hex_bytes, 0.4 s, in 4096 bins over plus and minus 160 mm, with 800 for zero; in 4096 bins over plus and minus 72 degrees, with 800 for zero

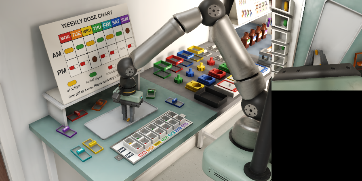R -36 745 1049, 0 100 0, -92 0 38, 19. Base. Camera 1616, 0 51 86, 100 1 0

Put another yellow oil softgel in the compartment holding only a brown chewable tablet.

7FF802812800800800EF0800800800
